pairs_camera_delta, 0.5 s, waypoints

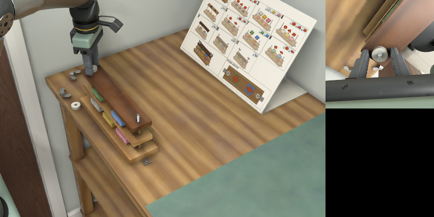R -200 -120 1232, 0 76 65, -21 63 -74, 38. Camera 1662, 0 -76 -65

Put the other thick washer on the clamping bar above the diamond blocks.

position x=-34 y=-28 z=-37 rotation rx=-0.5 ry=-0.1 rz=-4.0
